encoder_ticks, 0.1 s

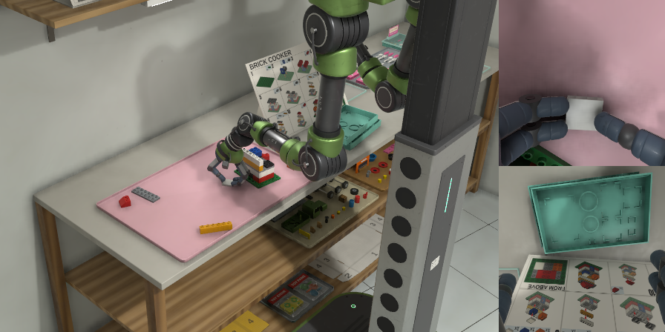R joints 16 6 115 -38 -102 -126, 463 -400 997, 0 0 -100, -9 100 0, 126, tips 0 -75 146, 12 74 147, -12 74 147. L joints -15 -4 91 -33 -58 -126, 489 170 788, 3 2 -100, 88 48 4, 21, tips 0 19 128, 12 -19 130, -12 -19 130. Torso joints 701. Base. Camera -833 1528 2034, 57 -63 -53, -74 -68 1
2230,2120,3358,1617,892,618,126,0,-75,146,12,74,147,-12,74,147,1881,2000,3083,1674,1389,611,21,0,19,128,12,-19,130,-12,-19,130,701,0,0,2048

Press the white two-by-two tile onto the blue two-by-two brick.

2230,2120,3358,1617,892,617,126,0,-75,146,12,74,147,-12,74,147,1879,1993,3149,1703,1344,559,6,0,17,128,12,-17,130,-12,-18,130,701,0,0,2048
